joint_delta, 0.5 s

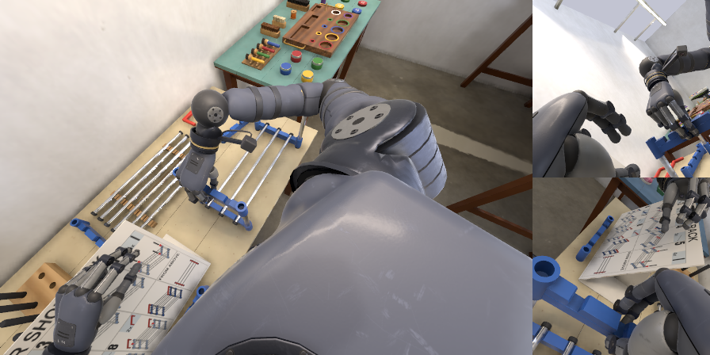R joints 40 51 -52 129 86 -74 -35, 332 -102 208, -1 1 -100, -18 98 1, 12, tips 15 31 124, 23 58 125, 5 58 125, -10 43 56, -22 42 51. L joints -34 47 -2 134 140 -34 -102, 311 107 263, 36 -78 -50, -21 46 -86, 32, tips 15 -23 124, 23 -70 125, 6 -70 126, -10 -40 66, -21 -39 59. Torso joints 693. Base. Head -50 63. Camera 91 -48 684, 29 -35 -89, -77 -64 0

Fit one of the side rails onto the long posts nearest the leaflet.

R484501495488496514481488t504527489i497484493m500488494r500500500l500500500 L500500500500500500500501t500500500m500500500r500500500l500500500
